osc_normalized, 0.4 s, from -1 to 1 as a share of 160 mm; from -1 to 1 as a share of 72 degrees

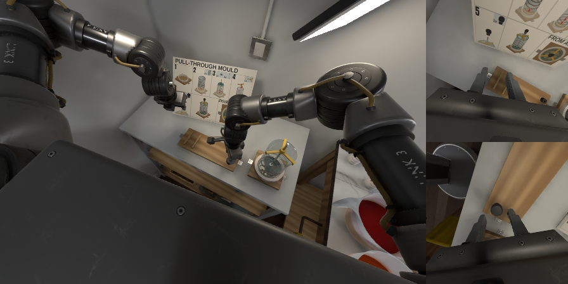R 421 62 81, 0 -1 -100, 84 55 -1, 48. L 508 341 203, 42 8 -91, 18 -98 0, 40. Base. Head 21 59. Camera 113 25 707, 48 19 -86, 36 -93 0

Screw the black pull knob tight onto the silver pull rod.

[-0.002, -0.009, -0.098, 0.005, -0.002, 0.170, 0.12, 0.000, 0.000, 0.000, 0.000, 0.000, 0.000, 0.27, 0.000, 0.000, 0.000, 0.000, 0.000]
